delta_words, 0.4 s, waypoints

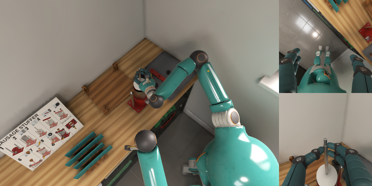R -49 901 607, -36 23 90, 93 1 37, 5, tips 0 -11 144, 12 12 146, -12 11 146. L -15 850 146, 0 100 0, 7 0 100, 126, tips 0 75 145, 12 -74 147, -12 -74 147. Base. Camera 2076, -5 88 46, 100 6 0

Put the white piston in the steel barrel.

R left 3 down 68 away 1 ccw 1 tipright 1 close 5t500522488i500482491m500479489 B500500500
